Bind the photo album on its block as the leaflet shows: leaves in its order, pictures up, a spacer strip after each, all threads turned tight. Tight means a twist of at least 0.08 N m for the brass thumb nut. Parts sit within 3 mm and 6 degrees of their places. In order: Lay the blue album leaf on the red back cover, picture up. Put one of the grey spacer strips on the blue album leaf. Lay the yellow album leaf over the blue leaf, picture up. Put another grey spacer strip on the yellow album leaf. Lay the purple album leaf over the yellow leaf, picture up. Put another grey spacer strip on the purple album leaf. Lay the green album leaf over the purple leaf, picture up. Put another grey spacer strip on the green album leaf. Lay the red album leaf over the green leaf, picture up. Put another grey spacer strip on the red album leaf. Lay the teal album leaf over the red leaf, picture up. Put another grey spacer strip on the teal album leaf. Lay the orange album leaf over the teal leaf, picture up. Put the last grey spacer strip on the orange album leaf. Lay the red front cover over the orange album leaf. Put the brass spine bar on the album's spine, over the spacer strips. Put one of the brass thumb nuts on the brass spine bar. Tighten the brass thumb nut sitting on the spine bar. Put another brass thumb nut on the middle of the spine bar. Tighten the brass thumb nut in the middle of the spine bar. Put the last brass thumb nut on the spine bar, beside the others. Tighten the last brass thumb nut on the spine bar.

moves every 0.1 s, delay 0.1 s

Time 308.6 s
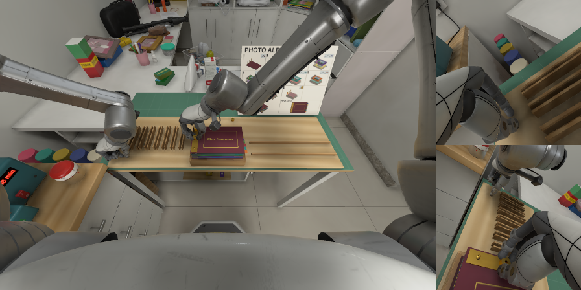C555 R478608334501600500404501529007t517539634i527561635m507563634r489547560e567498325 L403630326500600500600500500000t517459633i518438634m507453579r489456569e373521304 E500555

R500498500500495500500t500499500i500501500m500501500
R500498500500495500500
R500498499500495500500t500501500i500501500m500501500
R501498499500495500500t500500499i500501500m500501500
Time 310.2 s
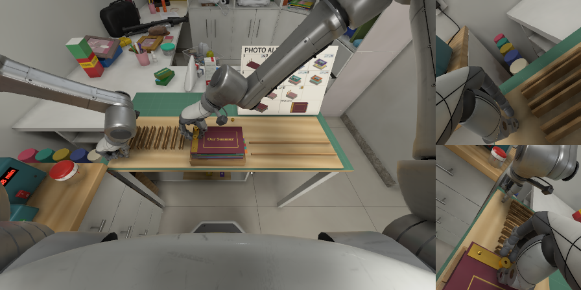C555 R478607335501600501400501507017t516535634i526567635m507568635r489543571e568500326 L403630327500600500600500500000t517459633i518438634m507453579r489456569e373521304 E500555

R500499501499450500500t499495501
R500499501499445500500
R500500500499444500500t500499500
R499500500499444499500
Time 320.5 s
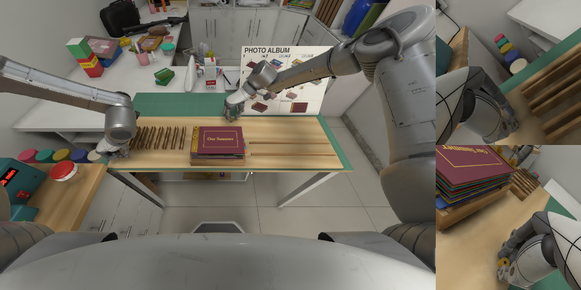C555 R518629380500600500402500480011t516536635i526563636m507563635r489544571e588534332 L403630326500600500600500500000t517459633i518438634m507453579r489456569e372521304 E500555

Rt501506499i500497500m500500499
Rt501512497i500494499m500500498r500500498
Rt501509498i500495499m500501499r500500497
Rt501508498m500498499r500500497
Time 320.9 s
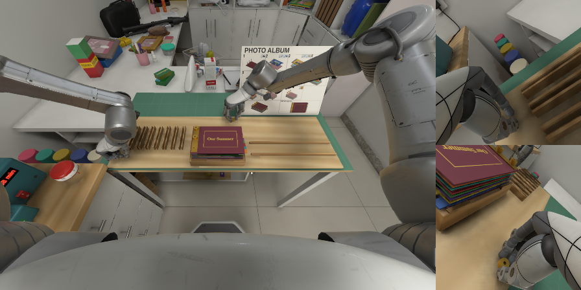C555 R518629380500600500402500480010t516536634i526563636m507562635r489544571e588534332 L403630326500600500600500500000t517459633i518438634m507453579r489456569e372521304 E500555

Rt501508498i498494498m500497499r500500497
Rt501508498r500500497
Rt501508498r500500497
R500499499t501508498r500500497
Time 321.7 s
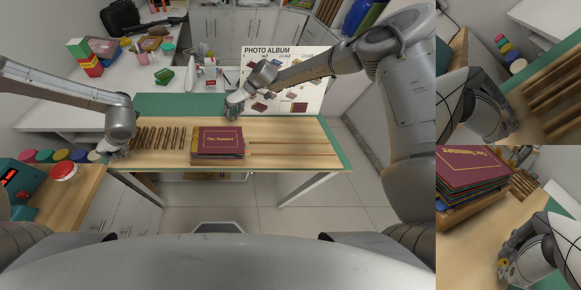C555 R518628380500600500402500480009t516536634i526563636m507561635r490544563e588532331 L403630326500600500600500500000t517459633i518438634m507453579r489456569e372521304 E500555

R500458500r499501499
R498450497 L500505499
R489449484499499500500t501509498i499493498r500502499
R479455470499498500500t501510497r500501499
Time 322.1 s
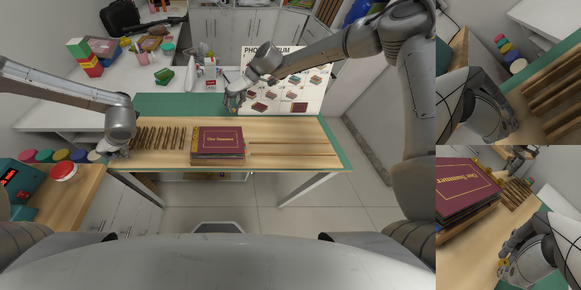C555 R517612379500600501402500480009t516536634i526563636m507561635r489545562e590522328 L403630326500600500600500500000t517459633i518438634m507453579r489456569e372521304 E500555

R469472456500497500500t501509498e493468491
R463488448500497500500t501510497e489476495 L500504498
R459498443499497500500t501511497i498492497m499497499e485485499
R459500443499497500500t501512496 L500505499
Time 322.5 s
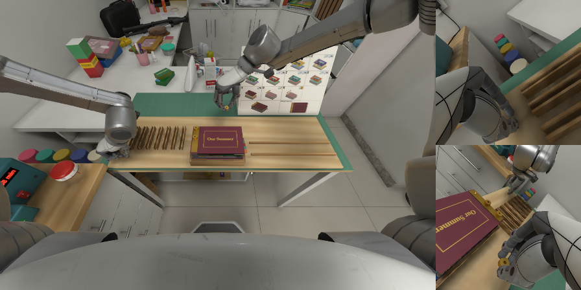C555 R506599363500600501403500477009t516537634i526562636m507561635r489546561e588508325 L403630326500600500600500500000t517459633i518438634m507453579r489456569e372521304 E500555

R460499443500497500500t501512497
R460499443500497500500t501512496i498492497
R464500449499497501500t501511497
R469502456
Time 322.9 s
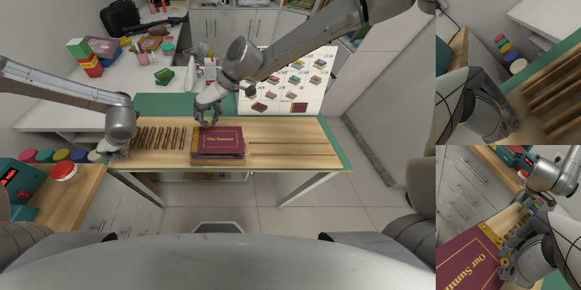C555 R489599340501600501404501473008t516537634i526562636m506561635r489546561e579502324 L403630326500600500600500500000t517459633i518438634m507453579r489456569e372521304 E500555

R477506467500498501500
R483509476 L500504499
R491510486
R496509493t501508498i498493498m500499500
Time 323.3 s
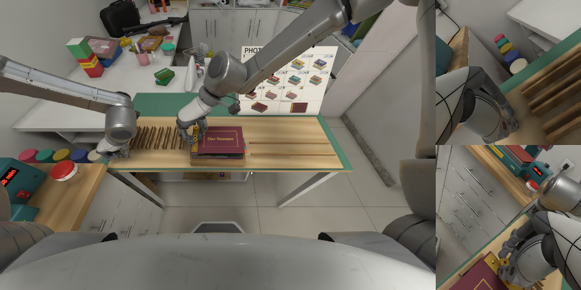C555 R479602326501600501404501471008t516537634i526562636m506561635r489546561e570500326 L403630327500600500600500500000t517459633i518438634m507453579r489456569e373521304 E500555

R499506498t501508498
Rt501508498
Rt501508497
hold
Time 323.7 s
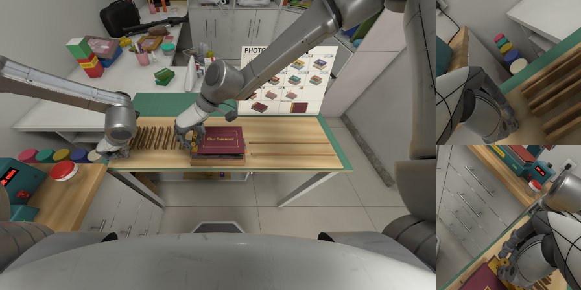C555 R477604324500600500404500470009t516537635i526562636m506561635r489546561e569502327 L403630326500600500600500500000t517459633i518438634m507453579r489456569e372521304 E500555

hold
Rt500508498
R501500500
R502500500
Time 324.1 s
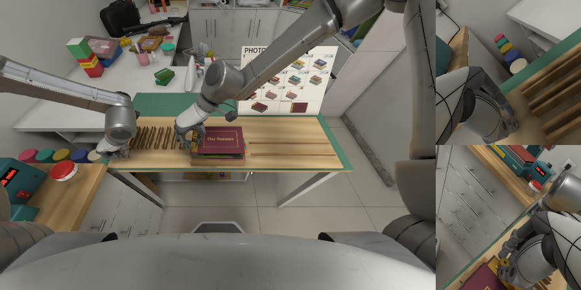C555 R477604324500600500404500470009t516537634i526562636m506561635r489546561e569502327 L403630326500600500600500500000t517459633i518438634m507453579r489456569e372521304 E500555

hold
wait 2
Rt500508498
Rt500508498
Rt500508498
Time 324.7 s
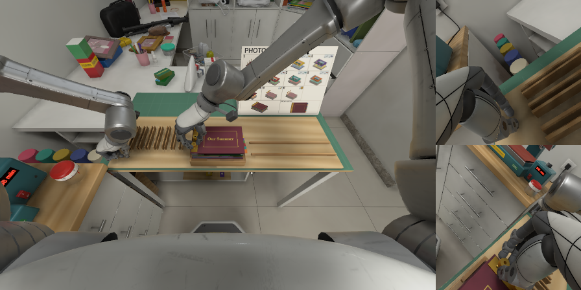C555 R478604324500600500404500470009t516536634i526562636m506561635r489546561e570502327 L403630326500600500600500500000t517459633i518438634m507453579r489456569e372521304 E500555

Rt500508498
Rt500508498
R500500499499500501500t500508498
R500500499496500503500t500508498
R500501500495500505500t500508498
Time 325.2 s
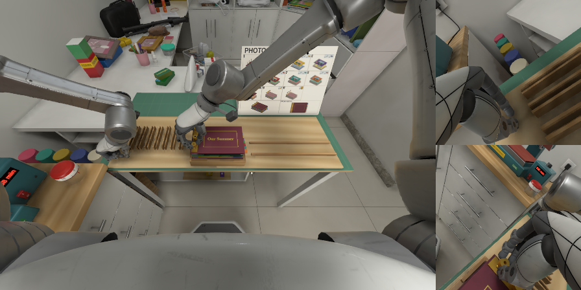C555 R478604324500600500404500470009t516536634i526562636m506561635r489546561e570503327 L403630326500600500600500500000t517459633i518438634m507453579r489456569e373521304 E500555

Rt500508498
R501501499t500508498
R500502498t500508498 L500505498
R500503499t500508498
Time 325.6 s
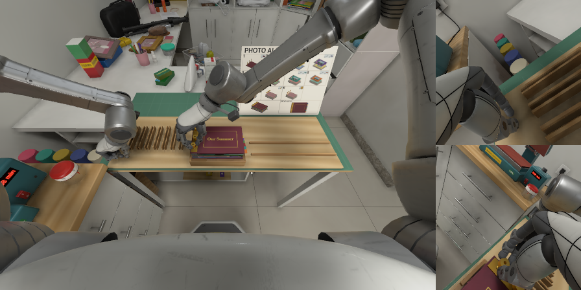C555 R477605324495600495405494471009t516536635i526562636m506561635r489546561e574508328 L403630326500600500600500500000t517459633i518438634m507453579r489456569e372521304 E500555

R500503500t500508497 L500504499
R501503500t500508497
R501503499t500508498
R500503499t499508498
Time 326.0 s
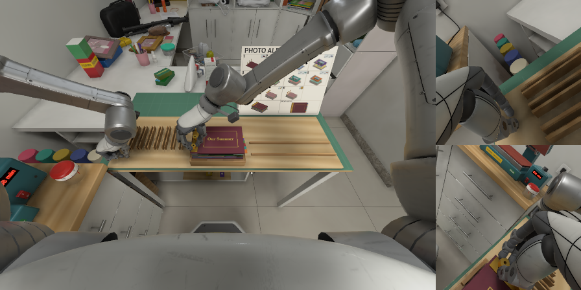C555 R478606324495600495405494471009t516536634i526562636m506561635r489546561e574509329 L403630326500600500600500500000t517459633i518438634m507453579r489456569e372521304 E500555

Rt499508498
Rt499509497 L500505498
Rt500510497i499493497
Rt500511497i498492497m500498499
Rt500511497
Rt500511497
R501500499501503499500t500515495i498490496m500497498 L500504499
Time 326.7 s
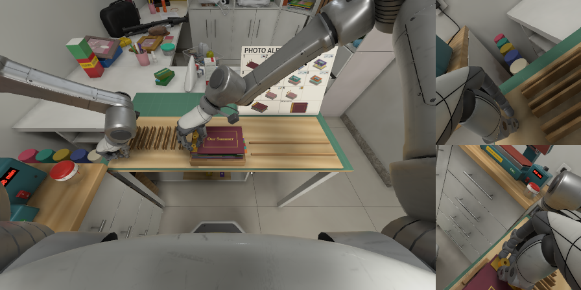C555 R477607324495600495405494471009t516536634i525562636m506561635r489546561e573510329 L403630326500600500600500500000t517459633i518438634m507453579r489456569e372521304 E500555

R501500499503510496500t500517495i498489496m500496498
R500500498504520495500t500515496m500497499
R500500498503531496500t500515496m500496499 L500505498
R500500498501540499500t500516495i498488496
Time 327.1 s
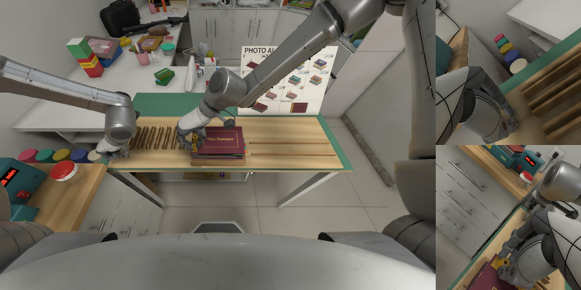C555 R478607324500600499401500490008t516537634i526562635m506561635r489546561e570503327 L403630326500600500600500500000t517459633i518438634m507453579r489456569e373521304 E500555

R500500498500545500500t500517494i498489496m500496498 L500504499
R500500498500547500500t500517494e467478489
R500500498501547499500t500517494
R500500498501547499500t500517495e450480486
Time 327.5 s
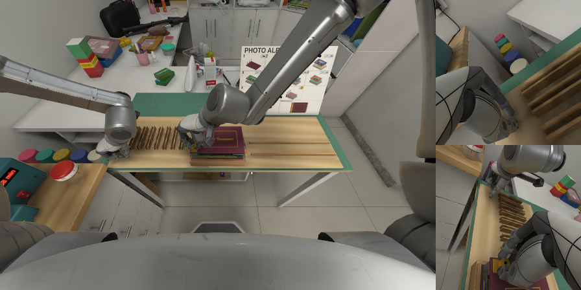C555 R478607324500600499414500551008t516537634i526561635m506560635r489546561e561493323 L403630326500600500600500500000t517459633i518438634m507453579r489456569e372521304 E500555

R499500498501547499500t500517495 L500505498
R499500498501548500500t500516495e449492487
R499500498501548499500t500517494e454499489
R499500498501541499500t500517494e467506496 L500504499
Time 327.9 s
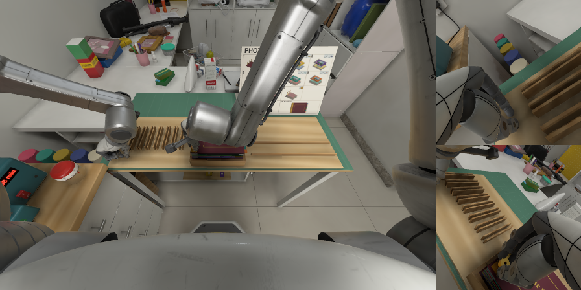C555 R478607324499600499464500593008t516537635i526561635m506560635r489546561e542487317 L403630327500600500600500500000t517459633i518438634m507453579r489456569e372521304 E500555

R499500498501523499500t500517494
Rt499516495
Rt499516495
Rt499516495
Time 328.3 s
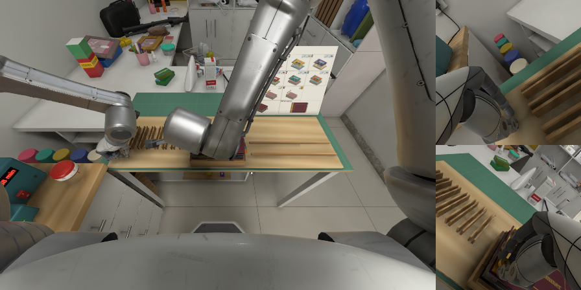C555 R478607324500600500492500600008t516537634i526561635m507561635r489546561e533488316 L403630327500600500600500500000t517459633i518438634m507453579r489456569e373521304 E500555

Rt499510497i498493497m500498499
R499501499500499500500t500502500i500499500m500499500
R499502499500497500500t500499500i500501500m500501500
R500502499499494500500
R500501499499487500500t500500499i500501500m500502500
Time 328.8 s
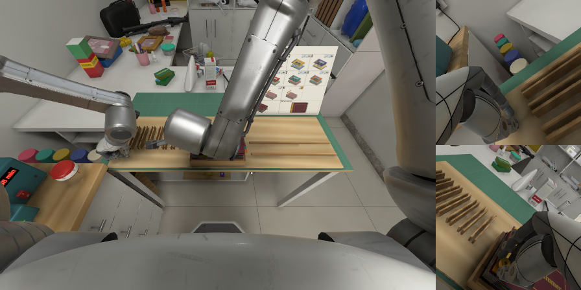C555 R478607324500600500490500599010t516535635i526562636m506561635r489546561e533489316 L403630327500600500600500500000t517459633i518438634m507453579r489456569e372521304 E500555

R500501499500474500500t500499500i500501500
R500500499500461501500t499496500i500504500m500505500e545512517
R501500499499451501500t499495500i500506500m500507501r500498504
R501500500499444501500t500497500m500507501r500499506e561517514
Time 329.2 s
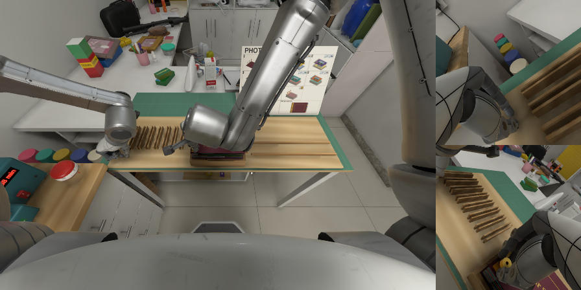C555 R477608324501600500450500587016t516533635i526565636m506565635r489546561e544491320 L403630327500600500600500500000t517459633i518438634m507453579r489456569e373521304 E500555

R502500500499442501500t500500499m500503501r500499506
R502499501499441501500t500502500r500499506
R502499501499441501500m500499500r500499505
R501499501499441501500
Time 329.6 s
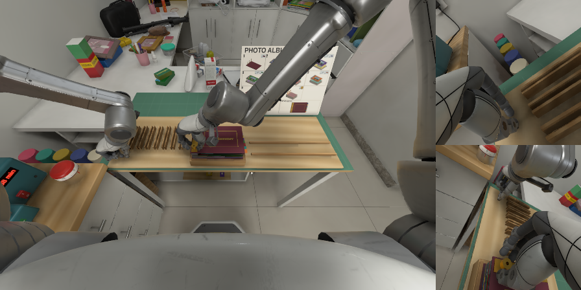C555 R477608324501600501402501522021t515532634i526569636m506570636r489544568e564497325 L403630326500600500600500500000t517459633i518438634m507453579r489456569e372521304 E500555

R501499501499442500500
R500499501498441500500e486524513
R500499501498441500500
R499499501499442500500
